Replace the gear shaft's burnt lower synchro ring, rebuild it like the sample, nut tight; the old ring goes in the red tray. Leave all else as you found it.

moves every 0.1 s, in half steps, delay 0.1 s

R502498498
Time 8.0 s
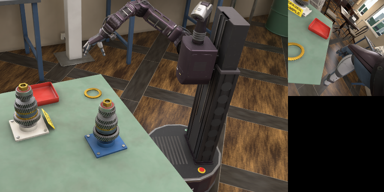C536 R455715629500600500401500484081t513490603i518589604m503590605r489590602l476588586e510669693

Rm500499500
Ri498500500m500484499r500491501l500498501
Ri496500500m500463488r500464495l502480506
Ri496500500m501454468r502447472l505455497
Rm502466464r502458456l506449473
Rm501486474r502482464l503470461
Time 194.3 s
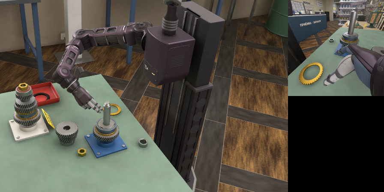C536 R469736548559575529550495413081t513490603i519587605m505589606r492534556l482533550e443690617

R532538521502488492500
R513530507
R504514501502498500500
hold
R502500498500500500500
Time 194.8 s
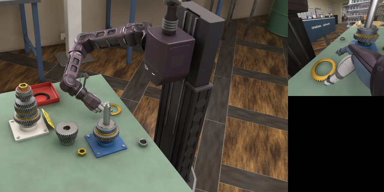C536 R477744554560571537559493420081t513490603i519587605m505589606r492534556l482533550e444695617

hold
hold
R507512508
R515528516
R520532519
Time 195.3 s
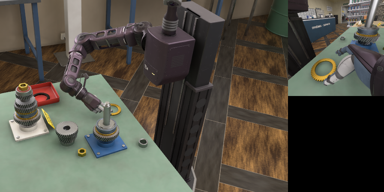C536 R477744554560571537559492420081t513490603i520587605m505589606r492534556l482533550e444695617

R522528519
R523520517
R521510515
R514504509
Rm499499500
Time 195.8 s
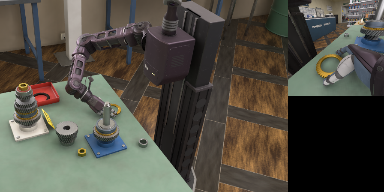C536 R482751560560571537559493420081t515489603i520588605m506590605r492534556l482533550e446698621

R504504501t497501501
Rt497510502i500495501m499493500
Rt498511502i500495501m499488500
Rt498507501i500497500
Rt498500501i501501499m499499501
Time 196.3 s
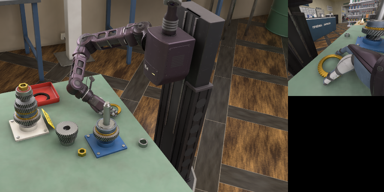C536 R483751560560571537559492420081t514491603i519581607m506589605r492534556l482533550e447698622

Rt498500501i501503498
hold
Rt498506502i500506499m499496501
Rt498516504i500501500m499491501r500500498l500500498
Rt498526504i499494501m499486501
